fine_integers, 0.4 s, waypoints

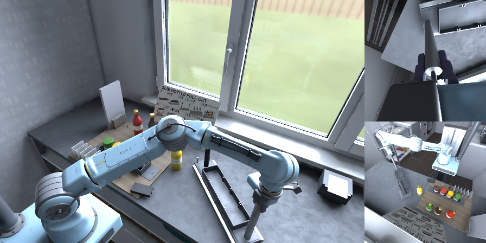R 406 -547 251, 0 0 -100, 59 81 0, 25. Base. Camera -80 -539 886, 69 43 -58, 54 -84 1
40591,-54663,25118,9736,29845,26,2473,0,0,0

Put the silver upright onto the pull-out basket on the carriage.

39698,-53931,25410,22051,22345,17,0,0,19,-2
